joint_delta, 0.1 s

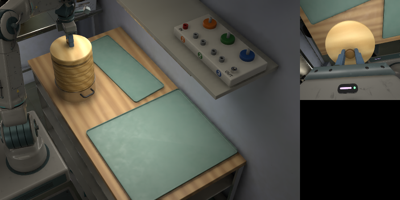R joints -73 20 -38 97 14 68 39, 413 329 292, 0 0 -100, -13 -99 0, 29. Torso joints 536. Base. Camera -55 -1014 1442, 37 56 -74, 85 -53 2

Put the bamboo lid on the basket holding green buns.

R503504503508504487496472 B500500500
